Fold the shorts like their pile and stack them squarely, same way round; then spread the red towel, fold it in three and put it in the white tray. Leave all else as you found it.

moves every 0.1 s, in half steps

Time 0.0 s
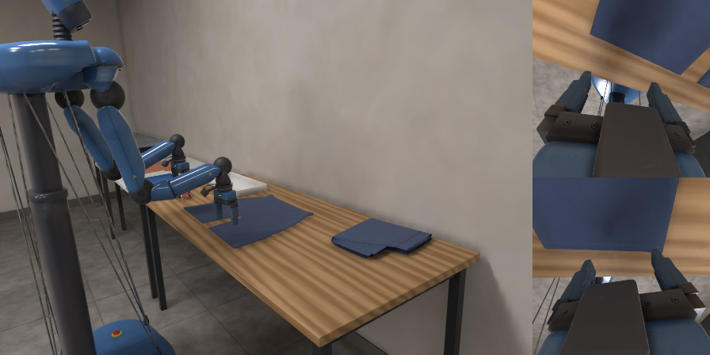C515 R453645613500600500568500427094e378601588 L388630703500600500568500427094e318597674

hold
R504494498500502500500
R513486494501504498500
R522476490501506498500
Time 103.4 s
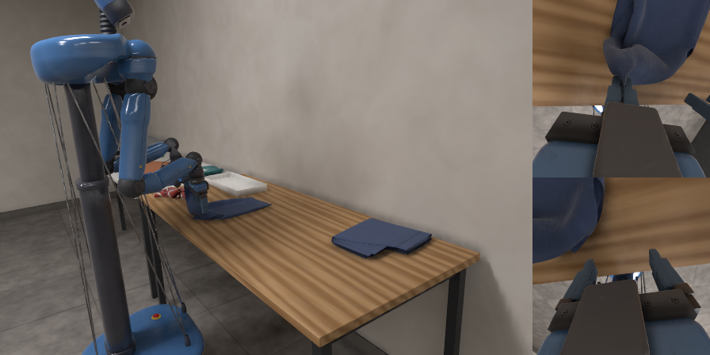C515 R419643654503599513552509415088e370593582 L394634713529596493551479416007e306592685

R510500471504500498500 L535444479505498491500
R508500474503500499500 L535444479505498491500
R508500477504500500500 L535444479506498490500
R507500479 L536446477506498490500
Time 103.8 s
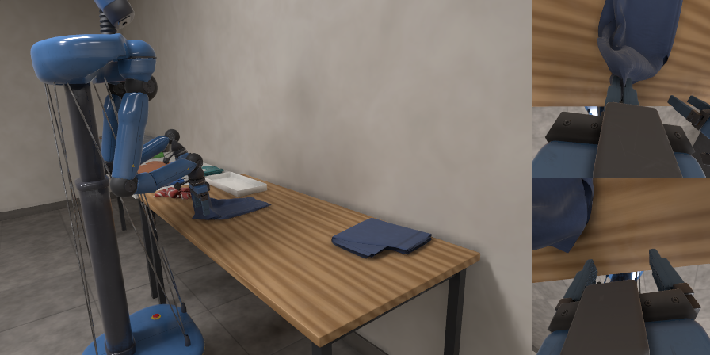C515 R421643648504599516552512415088e364591581 L402621708535594498551479416007e309594690

R506500478502502501500 L538444478506496490500
R505498482504502500500 L538446478505496491500
R506498485 L539446476505498491500
R504500486503500499500 L539446476506498490500
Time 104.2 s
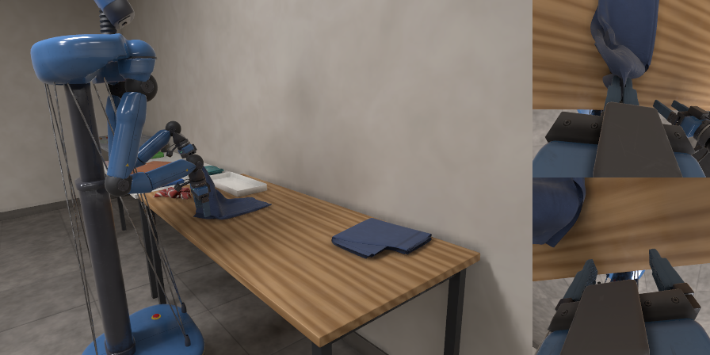C515 R423643643503598519551514415088e360590581 L412607702543590504551479416007e318596695

R503500488 L538450478506498490500
R502500492502500501500 L533456479505498491500
R500500496503500502500 L526464483502498492500
L520474489
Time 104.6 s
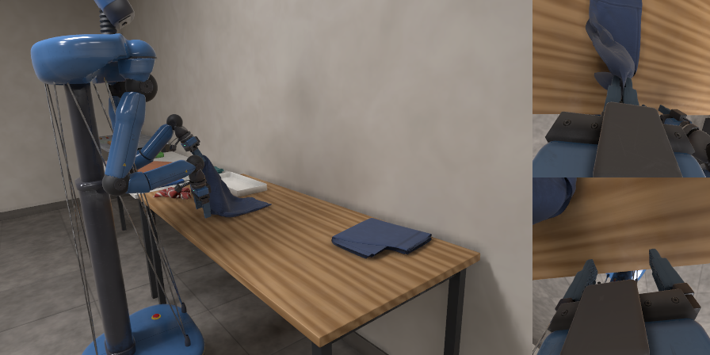C515 R424643641503598521551517416088e357590582 L419598698549587508551479417007e328596696

L513482494502500497500
R500498500 L505492496
hold
hold
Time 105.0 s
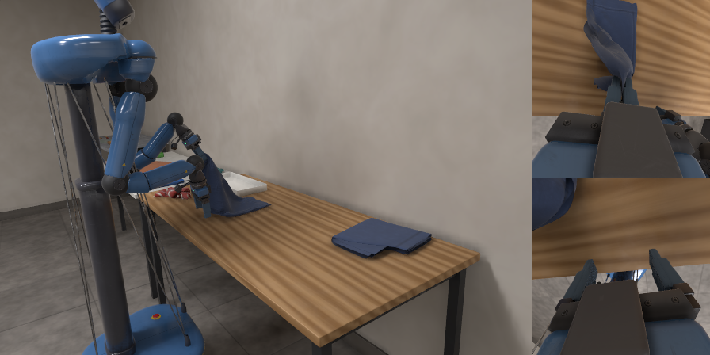C515 R424643641503598521551517416088e357590582 L421596697550586508551479416007e331597696

hold
hold
hold
hold
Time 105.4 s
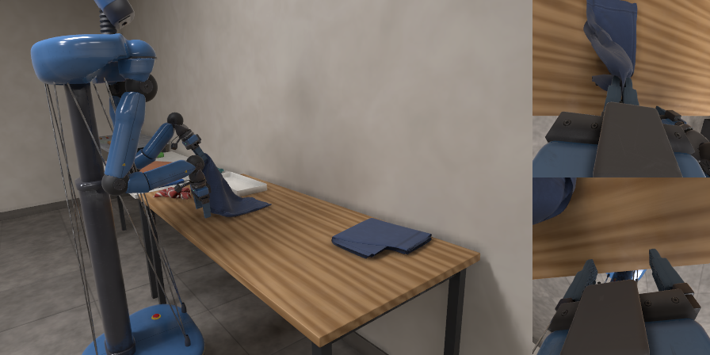C515 R424643641503598521551517416088e357590582 L421596697550586508551479416007e330597696

hold
hold
hold
hold
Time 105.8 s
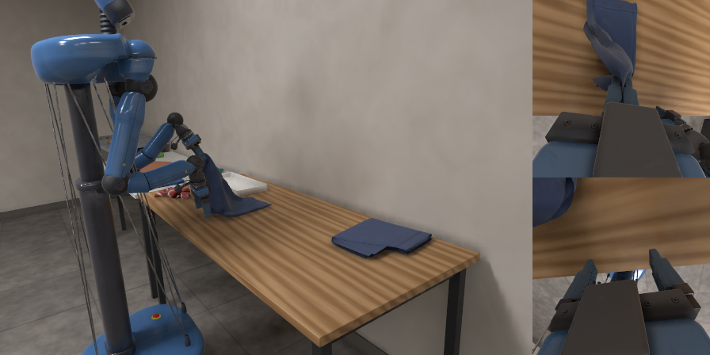C515 R424643641503598521551517416088e357590582 L421596697550586508551479416007e330597696

hold
hold
hold
L500498500498496499500
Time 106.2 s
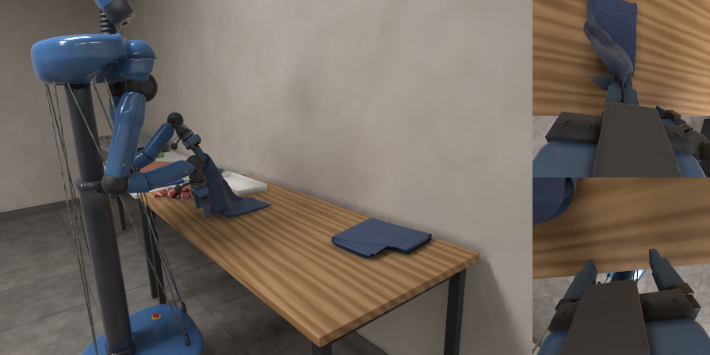C515 R424643641503598521551517416088e357590582 L421596697550586508551479416007e330597696

R501500498 L500498500497492498500
R503500495 L503498499494488499500
R503500495 L503498499492484498500
R501500494 L504500498490480497500
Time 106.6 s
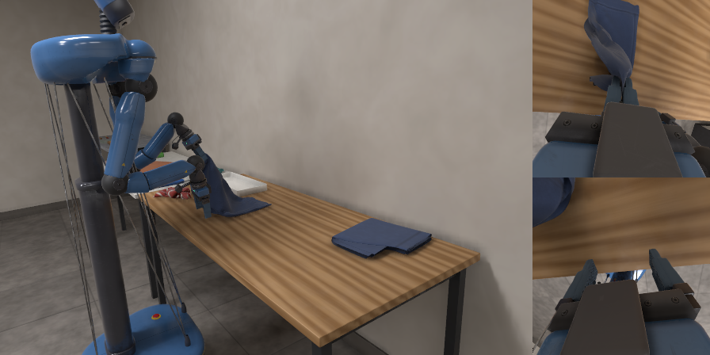C515 R424643641503598521551517416088e357590583 L421596696550586509557475422007e331597696

R502500492502500501500 L502500497488476497500
R505498491 L502498497486472496500
R505498491 L504500498486470496500
R505500491 L504500498485470498500
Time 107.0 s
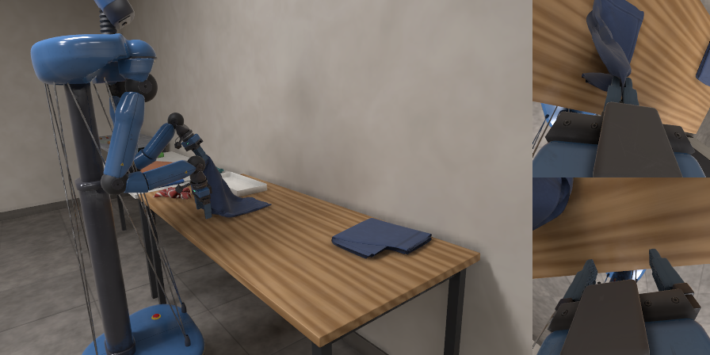C515 R425643639502598522551518416088e356590584 L422596696550586510571466438007e332597695

R505500491 L504500498485472498500
R505500491 L504500498486472496500
R504500493 L504500498486470496500
R504500493503500499500 L504498498486470496500
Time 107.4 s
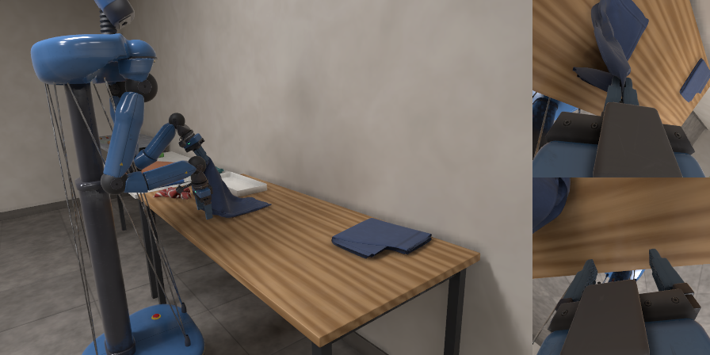C515 R426643637502598522551518416088e355590586 L423596695549586511582459460007e333597695

R505498491 L504498498485470498500
R505498491 L503500495485472498500
R505500491 L503500495486472496500
R505500491 L504500498486470496500
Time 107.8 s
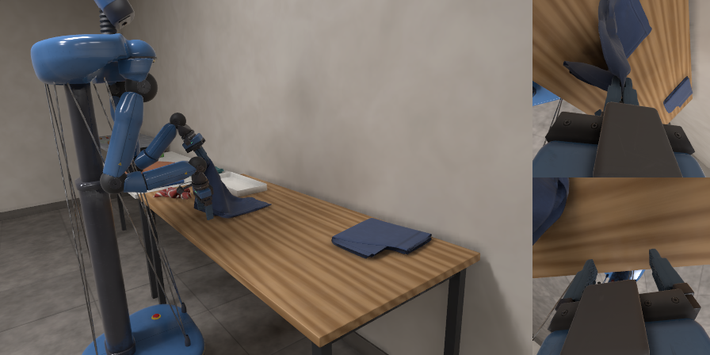C515 R427643635502597523551519416088e354589587 L424596694548587512587454484007e335596695

R505500491 L504500498486470496500
R504500493502500501500 L504500498486472496500
R505500491 L504498498485472498500
R505498491 L504498498485470498500
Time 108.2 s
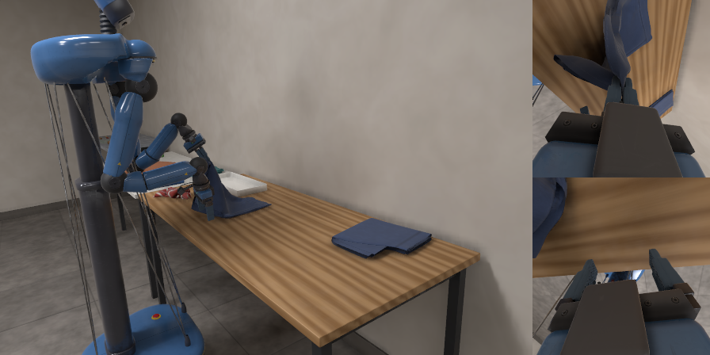C515 R428643633502597524551520416088e353590590 L425597694547587513587452509007e336596695

R504498493 L505500496486470496500
R504500493 L503500495486472496500
R504500493 L502500497488476497500
R504500493 L501500498489480498500
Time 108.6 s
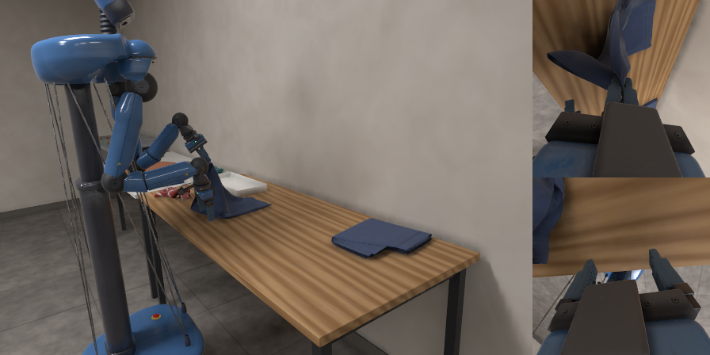C515 R429643632502597524551520416088e353590591 L426597693546588513582452532007e338596695

R503500495502500501500 L501500498491482499500
R502500497 L501498498494486499500
R502500497 L501498498495490497500
hold
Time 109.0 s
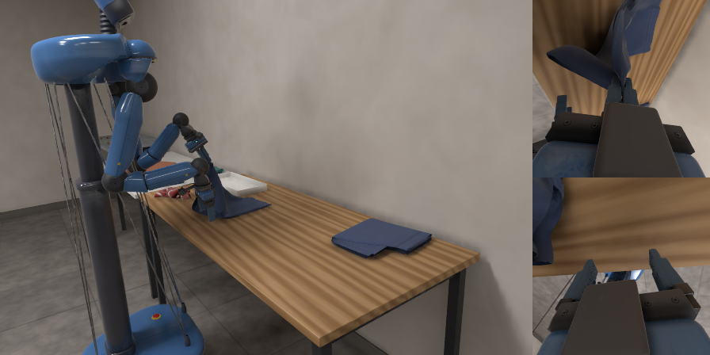C515 R430643631501597525551521416088e353590592 L426597693546588513577454544007e338596694

R498498499 L500498500500498500500
hold
hold
hold
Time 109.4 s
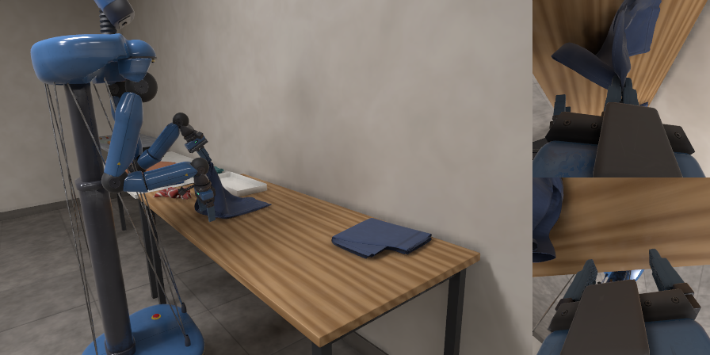C515 R430643631501597525551521416088e353590592 L426597693545588513577454544007e339596694

R500500500
hold
hold
hold
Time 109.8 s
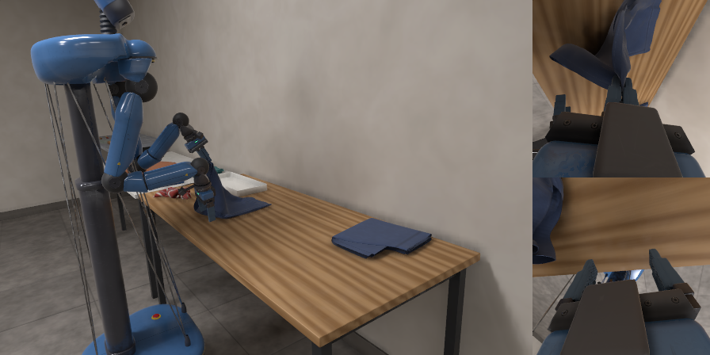C515 R430643631501597525551521416088e353590592 L426597693546588513577454544007e339596694

hold
hold
hold
hold
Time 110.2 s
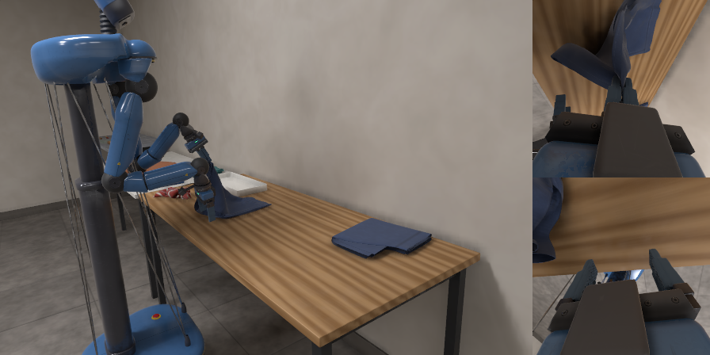C515 R430643631501597525551521416088e353590592 L426597693546588513577454544007e339596694

hold
hold
hold
L498500499
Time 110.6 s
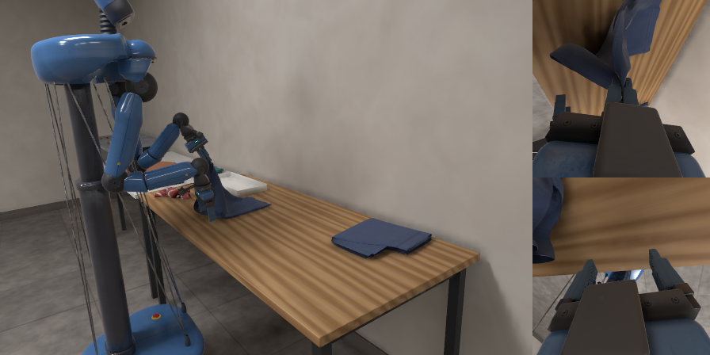C515 R430643631501597525551521416088e353590592 L426597693546588513577454544007e339596694

L496504500499500502500
R497500501497500501500 L490508501
R496500502 L485516503498500503500
R495498504 L481522505497500505500
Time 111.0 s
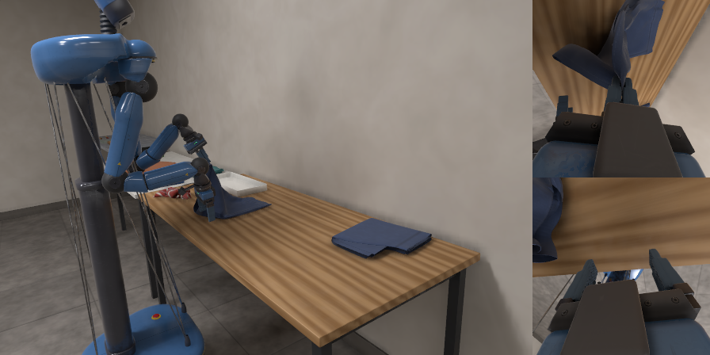C515 R430643631501597523551520416088e353590592 L424599693544589512578455544007e336596695

R494498506498500499500 L475524507497500505500
R493500505 L474528506496500507500
R493500505498500499500 L473530507494500506500
R493500505497500501500 L474530508497502505500
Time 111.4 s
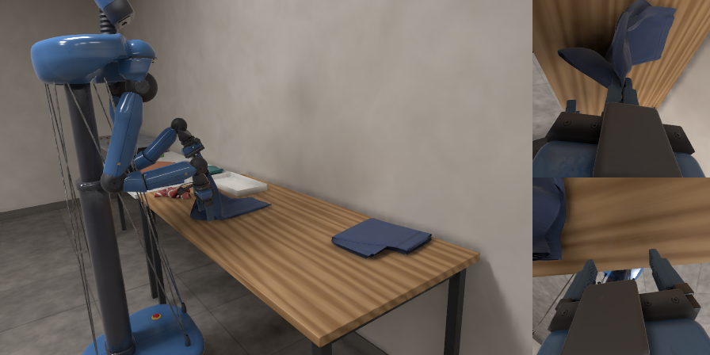C515 R428643632502597522551518416088e353590590 L419606694540591509580460545007e329597696

R493500505497500501500 L474530508497504505500
R494500506 L474530508497508505500
R493500508498500499500 L475530511499508506500
R493498505 L475528511499508506500
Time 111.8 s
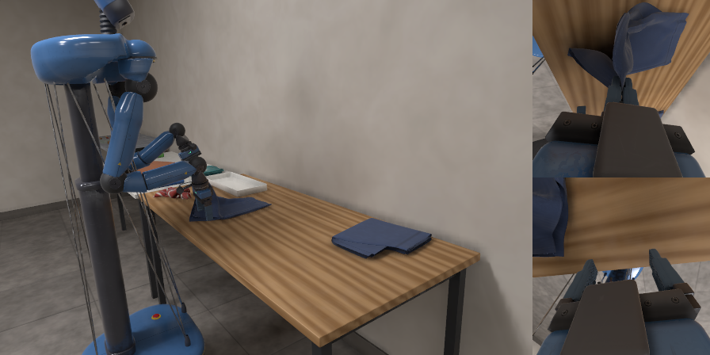C515 R427643634502598520551517416088e353589587 L413613696537593506584464541007e322596696

R493498505497500501500 L474528513497508505500
R493500505496500500500 L475530511497510505500
R494500506 L475530511499510506500
R494500506 L476528514499508506500
